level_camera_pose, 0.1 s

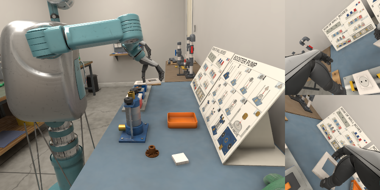R 37 252 1026, 1 100 -5, 99 -1 12, 78, tips 15 1 124, 21 94 125, 4 94 125. L -17 149 1260, 0 100 0, -97 0 -22, 89, tips 15 5 124, 21 -99 125, 4 -99 125. Base. Camera 382, -2 31 95, 100 7 0
R509563507501600495599499512078t500500500i500500500m500500500 L496537565500600500403500478089t500500500i500500500m500500500 B500500500

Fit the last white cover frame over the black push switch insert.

R499562512501600495600499503063t501509501i500495501m500498501
